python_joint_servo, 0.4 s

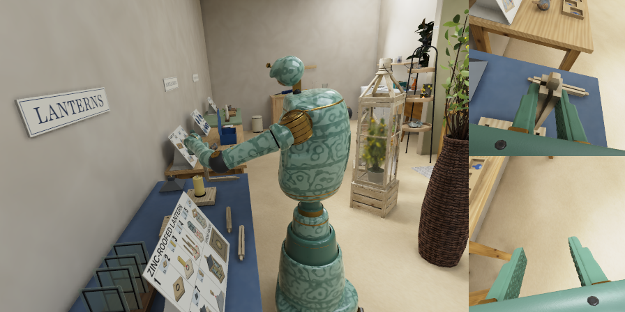R joints -66 27 95 115 -130 83 -13, 81 -711 303, 42 -49 -77, -77 -64 -1, 52. L joints 73 15 -67 72 -101 57 -50, 582 -76 254, 18 -81 -56, -97 -23 3, 21. Torso joints 375. Base. Camera 14 1182 689, 28 -90 -33, -96 -26 -10
right.servo_j([-1.147, 0.478, 1.659, 2.007, -2.274, 1.446, -0.232])
right.gripper.move(0.052)
left.servo_j([1.266, 0.264, -1.176, 1.249, -1.759, 0.995, -0.881])
left.gripper.move(0.021)
torso.move(0.375)
base.move(0.000, 0.000, 0.000)

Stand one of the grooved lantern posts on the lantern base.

right.servo_j([-1.146, 0.478, 1.659, 2.006, -2.273, 1.446, -0.233])
left.servo_j([1.264, 0.233, -1.198, 1.188, -1.781, 0.971, -0.907])
left.gripper.move(0.011)
